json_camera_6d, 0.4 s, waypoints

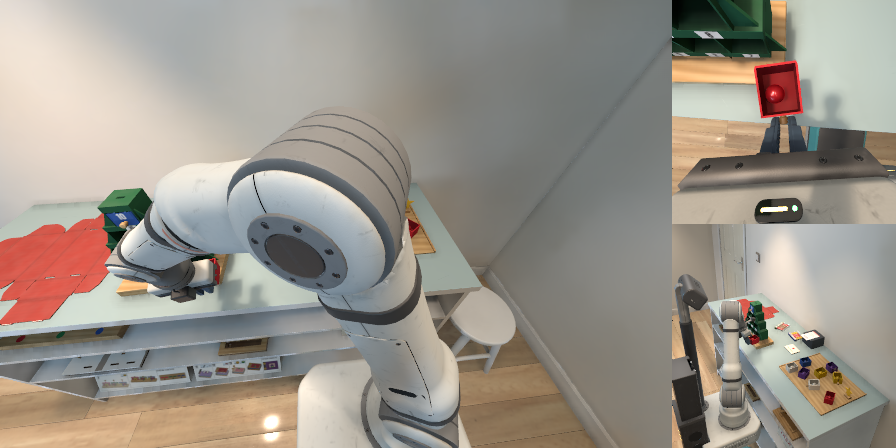R -322 160 551, -7 49 87, 97 -18 18, 11. Base. Camera 584, 0 -72 -69
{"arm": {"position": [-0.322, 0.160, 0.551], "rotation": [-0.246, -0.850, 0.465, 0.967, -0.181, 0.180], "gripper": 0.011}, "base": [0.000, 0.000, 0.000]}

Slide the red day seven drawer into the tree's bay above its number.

{"arm": {"position": [-0.377, 0.159, 0.556], "rotation": [-0.149, -0.865, 0.479, 0.988, -0.111, 0.107], "gripper": 0.000}, "base": [0.000, 0.000, 0.000]}
